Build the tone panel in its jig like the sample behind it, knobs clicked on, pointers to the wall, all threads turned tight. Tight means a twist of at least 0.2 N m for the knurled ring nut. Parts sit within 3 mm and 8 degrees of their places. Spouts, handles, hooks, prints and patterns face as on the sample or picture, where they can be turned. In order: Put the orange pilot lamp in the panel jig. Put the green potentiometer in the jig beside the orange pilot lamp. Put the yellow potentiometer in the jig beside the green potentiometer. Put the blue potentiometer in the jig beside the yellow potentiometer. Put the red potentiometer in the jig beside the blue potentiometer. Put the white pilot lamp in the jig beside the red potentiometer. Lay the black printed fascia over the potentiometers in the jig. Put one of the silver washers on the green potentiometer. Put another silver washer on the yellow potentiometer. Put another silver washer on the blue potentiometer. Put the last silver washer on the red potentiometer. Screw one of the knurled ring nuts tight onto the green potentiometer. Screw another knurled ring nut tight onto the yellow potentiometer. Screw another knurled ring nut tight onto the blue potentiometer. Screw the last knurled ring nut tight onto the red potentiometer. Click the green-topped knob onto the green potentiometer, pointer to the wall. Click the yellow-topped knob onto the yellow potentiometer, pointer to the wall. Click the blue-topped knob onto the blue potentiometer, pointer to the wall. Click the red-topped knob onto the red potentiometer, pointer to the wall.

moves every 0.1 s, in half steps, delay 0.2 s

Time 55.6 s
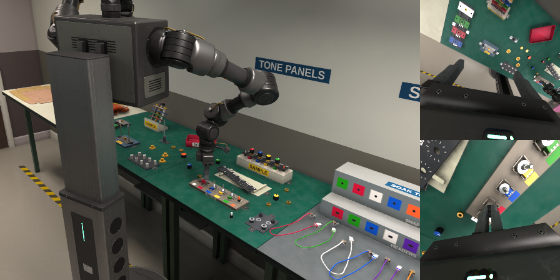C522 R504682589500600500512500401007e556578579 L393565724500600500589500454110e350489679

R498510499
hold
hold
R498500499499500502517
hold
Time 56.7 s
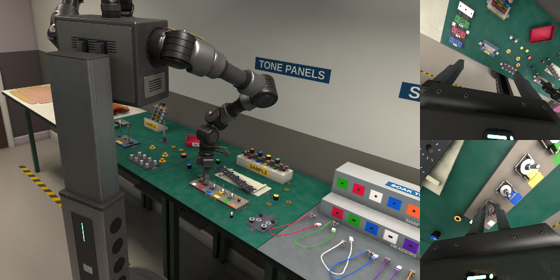C522 R504685589500600500512500401024e556580578 L393565724500600500589500454110e350489679

R502452497500518500500
R504444488500526500500
R514448471500532500500
R525466446498534499500
R535484422498536499500
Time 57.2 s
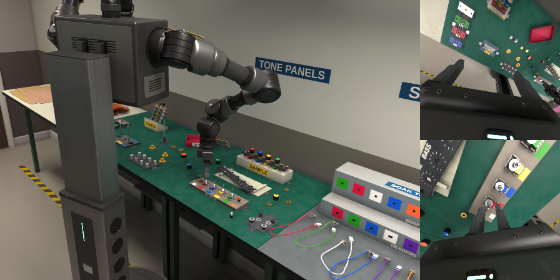C522 R504676587500600500497500400024e558575578 L393565724500600500589500454110e350489679

R544496403500536500500e541496366
R548506394500534500500e537494341
R549510392500534500500
R548512394500534500500
R550512395500536500500
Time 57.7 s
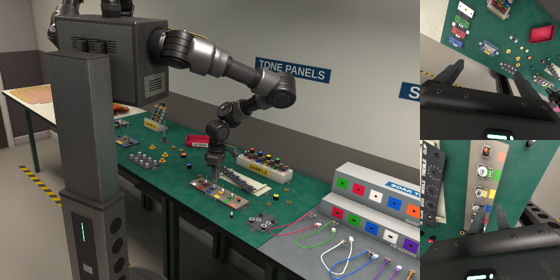C522 R514673565500600499466499406024e567572552 L394565724500600500589500454110e350489679

R547514398501536498500
R544516403501536498500
R536520420500534500500
R528524441502532501500
R518522466500528500500
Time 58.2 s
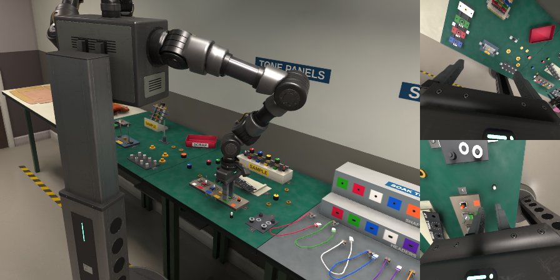C522 R526677539501600499439500421024e568563517 L393565724500600500589500454110e350489679

R507516483500522500500
R501510496500514500500
R500506500
R499502502500502500500
hold
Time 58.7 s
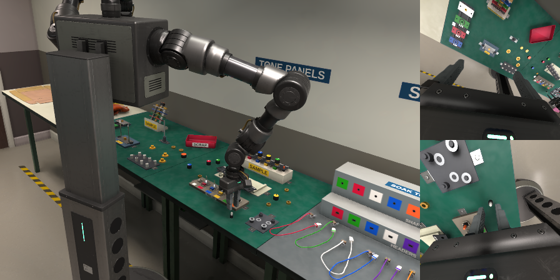C522 R529681533500600500424500435024e567562511 L393565724500600500589500454110e350489679

hold
hold
R498510499
R497520498
R497528498
R498530499
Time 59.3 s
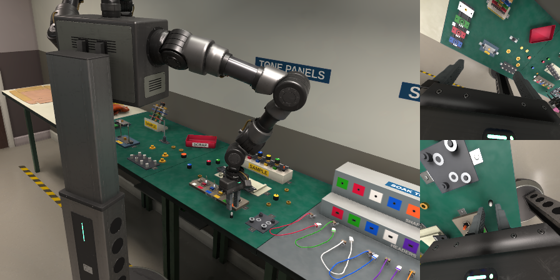C522 R529682533500600500424500435024e567563512 L393565724500600500589500454110e350489679

R498524499
R498514499
R500506500e503502510
hold
hold
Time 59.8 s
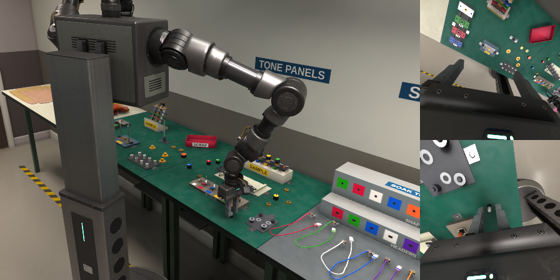C522 R529688533500600500424500435024e566568515 L394565724500600500589500454110e350489679

hold
R500500500500500500492
hold
hold
R500500500500500500493
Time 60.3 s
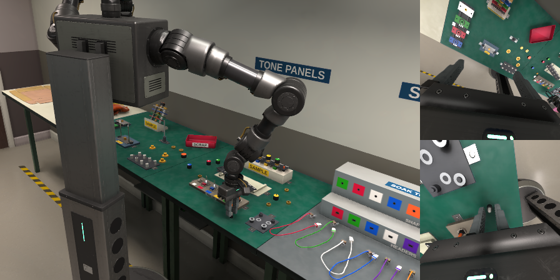C522 R529689533500600500424500435016e566568516 L394565724500600500589500454110e350489679

hold
R500500500500500500497
hold
hold
hold
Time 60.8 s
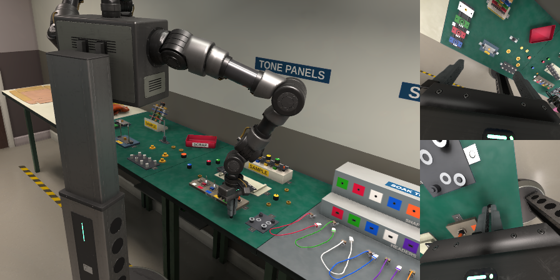C522 R529689533500600500424500435006e566568516 L393565724500600500589500454110e350489679

R500500500500500500497
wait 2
R499488502
R498474503
R492458514
R484450528
R473452554
R462460576
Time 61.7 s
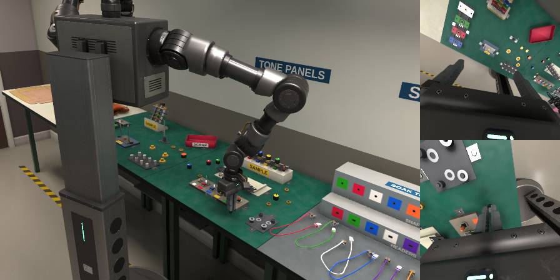C522 R528683535500600500424500435006e567565514 L394565723500600500589500454110e350489679

R453472592
R450480599e507540619
R450486599e497542639
R450488599e487538649
R449488597e475530653
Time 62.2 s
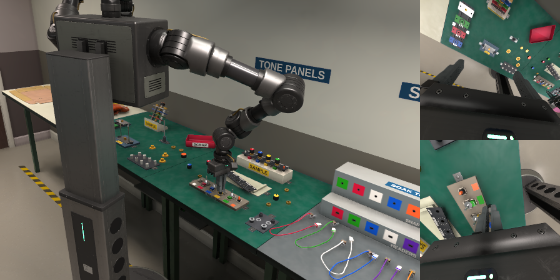C522 R517674555500600500424500435006e569569530 L394565724500600500589500454110e350489679

R449490597e466520651
R448492598e456514644
R449494597e451508631
R454502590
R460514578
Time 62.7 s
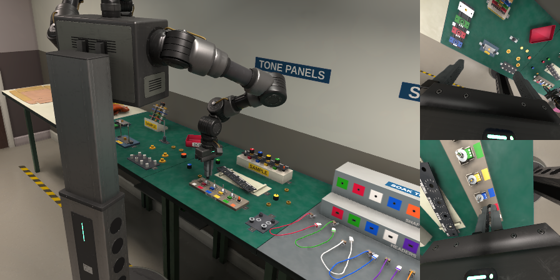C522 R504672580500600500424500435006e562576567 L393565724500600500589500454110e350489679

R471524553
R483528530
R495522511
R500514503
R500506500
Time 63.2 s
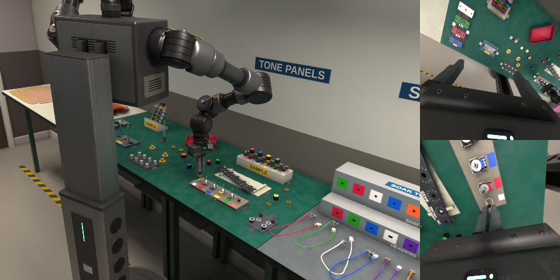C522 R497676595500600499424500435006e552579585 L393565724500600500589500454110e350489679

hold
hold
R498500499
hold
hold
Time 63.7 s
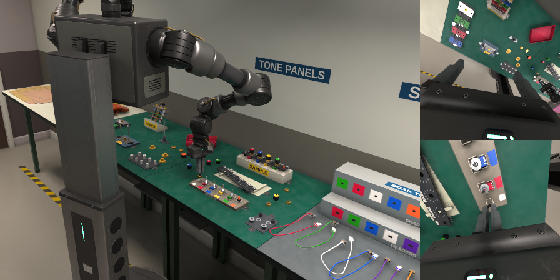C522 R497678596500600500424500435006e551580585 L393565724500600500589500454110e350489679

hold
R500510500
R503520500
R503528500
R501528498
R500524500
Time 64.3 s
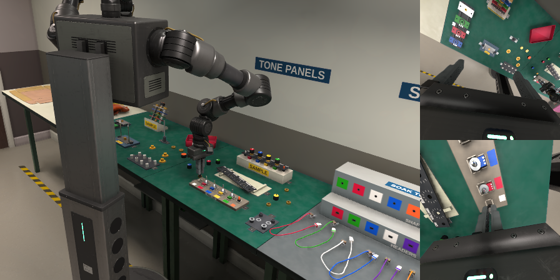C522 R497680595500600499424500435006e551581584 L393565724500600500589500454110e350489679

R500518500
R500512500
R500508500
hold
hold
